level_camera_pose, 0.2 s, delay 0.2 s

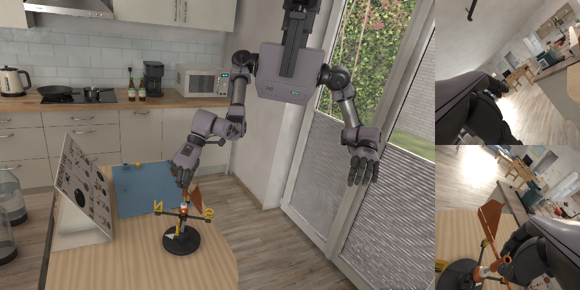R -51 509 759, -7 100 2, -40 -1 -92, 8, tips 15 34 124, 21 58 125, 5 57 125, -12 43 56, -28 40 51. L 500 434 750, -26 84 -47, 43 54 72, 96, tips 15 12 123, 26 -105 124, 5 -106 125, -16 -106 122, -40 -102 103. Base. Camera 765, 5 42 91, 99 -11 0
R487627440493600502460499408008t500500500i500500500m500500500r500500500l500500500 L625608437474584453543554572096t500500500i500500500m500500500r500500500l500500500 B500500500

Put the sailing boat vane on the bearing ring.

R487636440493600502460499408000t500517494i499492497m500489495r500499501l500499501
